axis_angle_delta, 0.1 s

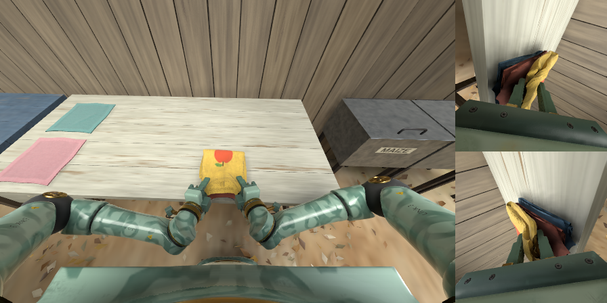R 402 -45 844, 86 27 -42, -44 1 -90, 25. L 395 78 844, 88 -25 -40, 42 3 91, 26. Base. Head 0 52. Camera 137 0 1378, 61 0 -79, 0 -100 0

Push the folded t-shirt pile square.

right position: -1.7 -0.3 -0.1; rotation: -0.53 0.82 -0.22 0.6; gripper: 2.5
left position: -1.6 0.3 0.0; rotation: 0.64 0.69 0.34 0.5; gripper: 2.6
base: 0.0 0.0 0.0
